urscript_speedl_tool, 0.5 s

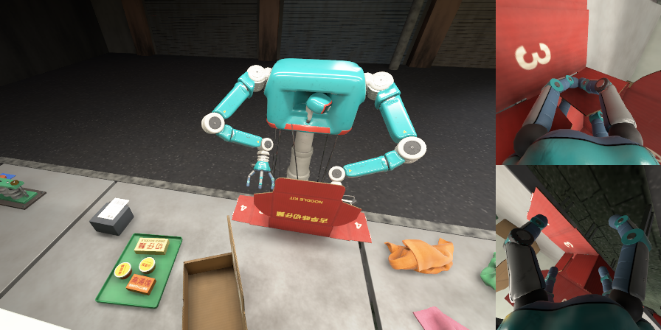R 55 789 822, -12 76 -64, 99 6 -12, 110, tips 0 -62 123, 61 0 123, 0 62 124, -62 0 123. L 349 802 603, -20 72 -67, 57 -47 -68, 1, tips 0 7 122, 7 0 123, 0 -8 123, -7 0 124. Base. Camera 1619, -1 62 78, 100 1 0

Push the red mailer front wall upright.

speedl(in_tool([0.100, -0.079, 0.046, -0.06, -0.20, 1.20]), a=5) # right
rq_move(33) # right
set_thumb([0.000, 0.000, 0.000]) # right
set_index([0.000, 0.000, 0.000]) # right
set_middle([0.000, 0.000, 0.000]) # right
set_ring([0.000, 0.000, 0.000]) # right
speedl(in_tool([0.000, 0.000, 0.000, 0.00, 0.00, 0.00]), a=5) # left
rq_move(255) # left
set_thumb([0.000, 0.000, 0.000]) # left
set_index([0.000, 0.000, 0.000]) # left
set_middle([0.000, 0.000, 0.000]) # left
set_ring([0.000, 0.000, 0.000]) # left
set_base([0.000, 0.000, 0.000])
